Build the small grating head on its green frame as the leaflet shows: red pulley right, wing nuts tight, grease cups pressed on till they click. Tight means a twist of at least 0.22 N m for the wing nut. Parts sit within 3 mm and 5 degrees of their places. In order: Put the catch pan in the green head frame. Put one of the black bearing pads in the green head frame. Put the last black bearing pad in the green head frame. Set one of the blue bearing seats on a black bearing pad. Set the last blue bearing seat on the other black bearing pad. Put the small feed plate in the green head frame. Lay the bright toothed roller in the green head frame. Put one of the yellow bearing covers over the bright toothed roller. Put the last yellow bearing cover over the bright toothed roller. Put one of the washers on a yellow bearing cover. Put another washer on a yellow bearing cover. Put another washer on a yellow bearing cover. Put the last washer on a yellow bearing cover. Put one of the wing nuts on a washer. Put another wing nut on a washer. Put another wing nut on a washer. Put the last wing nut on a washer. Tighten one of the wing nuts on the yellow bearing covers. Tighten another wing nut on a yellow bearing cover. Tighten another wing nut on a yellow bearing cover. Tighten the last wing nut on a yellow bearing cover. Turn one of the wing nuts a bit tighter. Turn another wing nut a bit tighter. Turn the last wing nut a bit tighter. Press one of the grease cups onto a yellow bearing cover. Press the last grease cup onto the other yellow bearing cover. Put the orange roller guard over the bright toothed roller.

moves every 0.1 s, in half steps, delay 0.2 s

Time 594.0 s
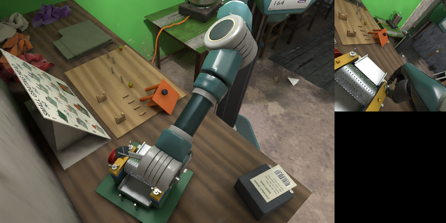C550 R500657327499600498539502592004t512534624i517561626m507544568r490541560l478540554e535578366

R504498502498540498500t504501500
R504498502500540498500t504503500i499496499e478508507
R504498500500540498500t505505499i500494498m500500499r500500499l500500499
R504498500500540500500m500500498r500500498l500500498
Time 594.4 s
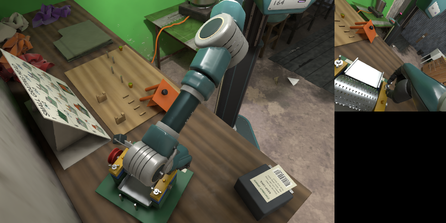C550 R500657328500600497564502577004t511534624i516561625m507544571r490541563l479540557e531577367

R504498500498540500500m500500497
R504498500498538500500t505504499i500495499r500501498
R506498500498530500500t506505499i500494499l500501499
R504498498498520500500t506507499i500493498m500500498r500501498l500501498
